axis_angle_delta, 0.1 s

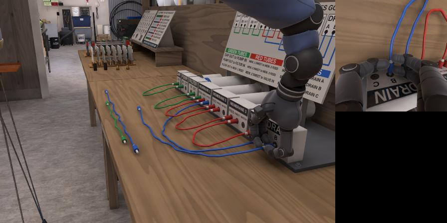R 687 -817 36, 8 34 -94, 21 92 34, 4, tips 0 -15 157, 15 9 161, -15 14 159. Base. Camera 63 -1278 391, 53 79 -32, 83 -56 0

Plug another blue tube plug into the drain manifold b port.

position: 1.1 -0.3 0.1; rotation: -0.62 -0.79 0.01 0.4; gripper: 0.0; thumb: 0.0 1.4 -0.9; index: 0.0 -1.5 -0.9; middle: 0.0 -1.2 -0.7
base: 0.0 0.0 0.0
